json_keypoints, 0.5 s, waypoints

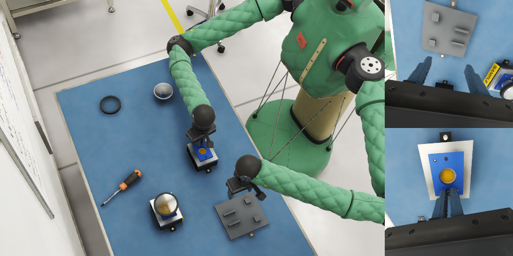R 712 97 79, 0 0 -100, 100 7 0, 8. L 714 383 171, 0 0 -100, 100 -9 0, 67. Base. Camera 1253 829 1766, -28 -41 -87, -87 49 5
{"right": {"points": [711.7, 97.5, 199.2, 698.1, 96.2, 79.1, 725.8, 98.1, 79.2]}, "left": {"points": [714.4, 383.0, 291.4, 757.9, 378.7, 171.4, 670.9, 386.9, 171.4]}, "base": [0.0, 0.0, 0.000]}

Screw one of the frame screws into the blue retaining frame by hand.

{"right": {"points": [712.0, 97.4, 199.3, 695.5, 91.6, 79.3, 728.1, 103.9, 79.4]}, "left": {"points": [714.1, 383.5, 290.8, 757.7, 379.3, 170.9, 670.8, 387.5, 170.7]}, "base": [0.4, 0.0, 0.000]}
